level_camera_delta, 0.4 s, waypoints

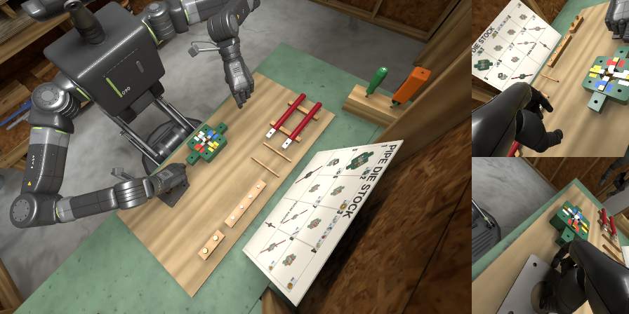R -283 733 241, 0 100 0, 57 0 82, 17, tips 15 25 106, 17 68 108, 6 45 62, -10 43 56, -22 42 51. L -58 612 485, 0 100 0, -34 0 94, 21, tips 15 -22 124, 15 -72 126, 6 -43 74, -10 -40 66, -22 -39 60. Base. Camera 742, -9 91 40, 99 10 0

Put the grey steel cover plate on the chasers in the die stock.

R500501500500500500509t500495500i499509499m500498508r500498506l500498505 L500500500500500500501t500500500i500500500m500499500r500500500l500500500 B500500500
